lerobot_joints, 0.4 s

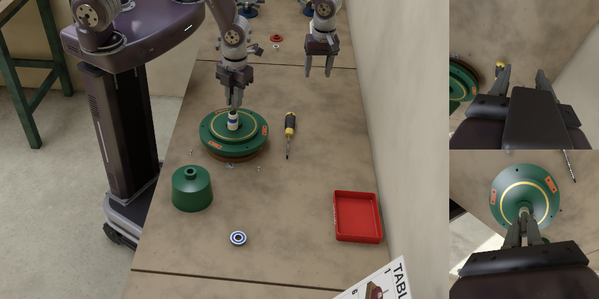R joints -22 25 33 94 0 28 113, 410 -44 161, -1 0 -100, 100 -2 -1, 16. L joints 7 52 3 87 0 38 119, 527 247 151, -1 0 -100, 81 59 -1, 54. Torso joints 788. Base. Camera 1015 -925 944, -44 60 -67, 81 58 -1
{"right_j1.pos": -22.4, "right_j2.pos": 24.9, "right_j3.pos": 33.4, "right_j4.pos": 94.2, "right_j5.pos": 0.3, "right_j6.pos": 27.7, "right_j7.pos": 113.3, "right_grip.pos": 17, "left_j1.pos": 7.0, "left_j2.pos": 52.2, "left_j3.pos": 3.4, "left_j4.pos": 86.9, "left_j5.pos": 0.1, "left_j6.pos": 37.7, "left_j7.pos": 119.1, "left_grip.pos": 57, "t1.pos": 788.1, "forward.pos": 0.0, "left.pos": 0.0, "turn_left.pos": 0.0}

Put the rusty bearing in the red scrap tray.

{"right_j1.pos": -22.4, "right_j2.pos": 20.3, "right_j3.pos": 31.0, "right_j4.pos": 96.0, "right_j5.pos": 0.3, "right_j6.pos": 32.6, "right_j7.pos": 113.4, "right_grip.pos": 0, "left_j1.pos": 1.2, "left_j2.pos": 48.5, "left_j3.pos": 6.3, "left_j4.pos": 92.2, "left_j5.pos": 0.0, "left_j6.pos": 33.1, "left_j7.pos": 89.9, "left_grip.pos": 57, "t1.pos": 789.0, "forward.pos": 0.0, "left.pos": 0.1, "turn_left.pos": 0.0}
